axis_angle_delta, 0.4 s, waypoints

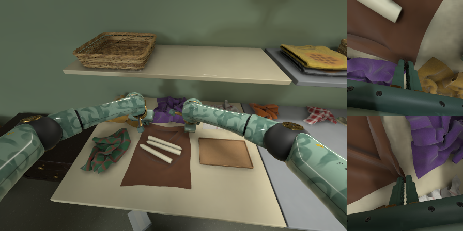R 600 -26 854, 40 1 -92, 92 3 40, 6. L 604 202 851, 34 0 -94, -1 100 -1, 7. Base. Head 6 46. Camera 136 8 1406, 69 7 -72, 10 -100 0

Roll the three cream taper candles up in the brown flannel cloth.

right position: 0.4 -0.2 -0.2; rotation: 0.09 -0.96 -0.26 2.2; gripper: 0.7
left position: 0.6 0.1 -0.2; rotation: 0.09 -0.96 -0.25 2.0; gripper: 0.7
base: 0.0 0.0 0.0
